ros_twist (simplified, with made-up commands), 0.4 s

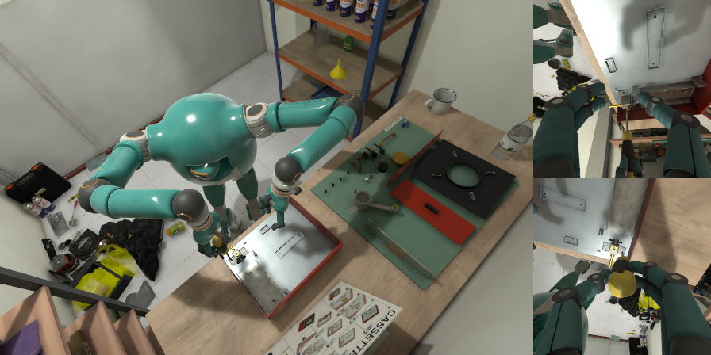R 498 31 200, 5 2 -100, 75 -66 2, 23, tips 0 -22 145, 12 17 145, -12 19 146. L 428 192 143, 11 -35 -93, 96 27 1, 46, tips 0 32 145, 12 -31 147, -12 -31 146. Base. Camera 820 223 972, -56 -1 -83, 17 98 -13

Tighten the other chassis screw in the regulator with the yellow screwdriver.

right_twist: {linear: {x: 0.003, y: -0.001, z: 0.000}, angular: {x: -0.02, y: -0.03, z: -2.18}}
right_gripper: {position: 0.007}
right_thumb: {thumb_x: 0.000, thumb_y: 0.013, thumb_z: -0.011}
right_index: {index_x: 0.000, index_y: -0.009, index_z: -0.008}
right_middle: {middle_x: 0.000, middle_y: -0.009, middle_z: -0.006}
left_twist: {linear: {x: 0.000, y: 0.000, z: 0.000}, angular: {x: 0.00, y: 0.00, z: 0.00}}
left_gripper: {position: 0.045}
left_thumb: {thumb_x: 0.000, thumb_y: 0.000, thumb_z: 0.000}
left_index: {index_x: 0.000, index_y: 0.000, index_z: 0.000}
left_middle: {middle_x: 0.000, middle_y: 0.000, middle_z: 0.000}
cmd_vel: {linear: {x: 0.000, y: 0.000}, angular: {z: 0.000}}
